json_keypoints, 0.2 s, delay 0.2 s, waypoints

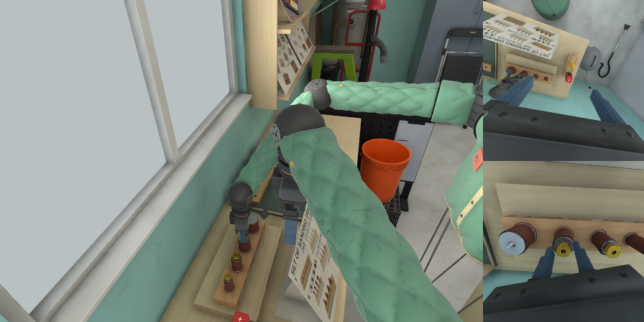R 829 42 148, 1 0 -100, -22 98 -1, 37. L 619 319 583, 0 0 -100, 0 100 0, 110. Base. Camera 581 770 1058, 25 -77 -59, -96 -26 -6
{"right": {"points": [828.0, 42.1, 267.6, 835.3, 13.5, 147.7, 822.8, 69.6, 147.4]}, "left": {"points": [619.4, 318.7, 702.8, 619.0, 383.8, 582.8, 619.2, 253.8, 582.7]}, "base": [0.0, 0.0, 0.000]}

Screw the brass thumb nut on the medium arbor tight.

{"right": {"points": [828.0, 41.4, 267.7, 836.5, 35.0, 147.8, 821.2, 47.9, 147.7]}, "left": {"points": [619.2, 318.3, 702.7, 618.9, 383.4, 582.8, 619.1, 253.4, 582.7]}, "base": [0.4, 0.3, 0.000]}
